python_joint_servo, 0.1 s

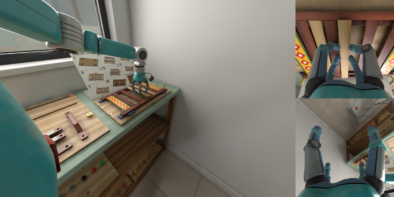R joints 92 30 -51 85 94 -113 -14, 444 -61 394, 0 0 -100, 0 100 0, 126, tips 0 -73 123, 72 0 123, 0 72 123, -72 0 123. L joints 48 55 -55 62 -103 76 -121, 516 455 43, -2 -1 -100, -70 -71 2, 32, tips 0 22 122, 23 0 123, 0 -23 123, -22 0 123. Torso joints 535. Base. Head 42 32. Camera 143 60 331, 63 57 -53, 67 -74 0
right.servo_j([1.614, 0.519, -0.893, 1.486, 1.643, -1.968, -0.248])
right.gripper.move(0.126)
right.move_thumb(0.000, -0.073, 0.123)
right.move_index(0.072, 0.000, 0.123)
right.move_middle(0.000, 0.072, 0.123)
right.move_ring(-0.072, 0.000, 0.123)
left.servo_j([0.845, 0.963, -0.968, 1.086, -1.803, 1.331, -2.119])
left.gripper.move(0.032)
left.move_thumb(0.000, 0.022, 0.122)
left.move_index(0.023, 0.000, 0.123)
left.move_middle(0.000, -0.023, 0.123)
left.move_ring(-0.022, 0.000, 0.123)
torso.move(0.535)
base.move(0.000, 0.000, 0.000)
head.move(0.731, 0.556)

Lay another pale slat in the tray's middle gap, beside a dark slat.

right.servo_j([1.615, 0.518, -0.893, 1.484, 1.643, -1.968, -0.248])
left.servo_j([0.844, 0.960, -0.970, 1.079, -1.804, 1.326, -2.123])
left.gripper.move(0.017)
left.move_thumb(0.000, 0.013, 0.118)
left.move_index(0.009, -0.002, 0.116)
left.move_middle(0.002, -0.009, 0.117)
left.move_ring(-0.007, -0.003, 0.117)
